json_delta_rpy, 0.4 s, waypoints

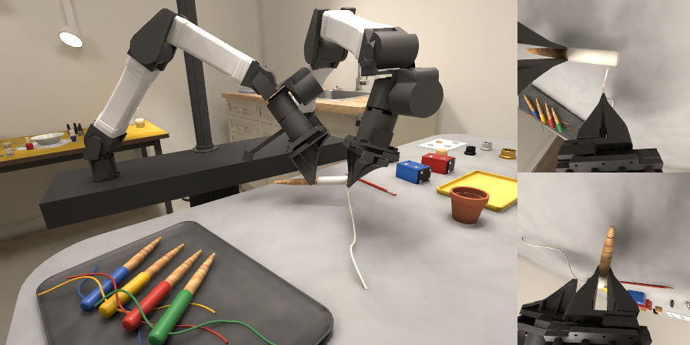R 379 128 59, 51 34 -79, -78 57 -25, 15. L 475 157 79, -3 -33 -94, 48 82 -30, 0. Camera 899 -231 312, -86 38 -34, 43 90 -6

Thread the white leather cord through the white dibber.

{"right": {"position": {"x": 0.0, "y": -0.1, "z": 0.0}, "rotation": {"roll": -0.1, "pitch": 0.1, "yaw": 0.0}, "grip": 0.13}, "left": {"position": {"x": -0.2, "y": 0.2, "z": 0.0}}}
